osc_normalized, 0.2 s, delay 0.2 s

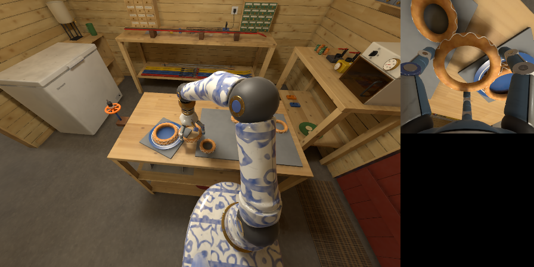R 461 257 948, -1 -1 -100, 0 100 -1, 126, tips 0 -72 148, 62 34 147, -61 34 147. Base. Head 6 53. Camera 14 158 1528, 60 6 -80, 10 -100 0

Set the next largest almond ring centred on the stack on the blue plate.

[0.027, 0.286, 0.028, 0.000, 0.000, 0.000, -0.57, 0.000, 0.000, 0.000, 0.000, 0.000, 0.000, 0.000, 0.000, 0.000, 0.000, 0.000, 0.000, 0.000, 0.000]
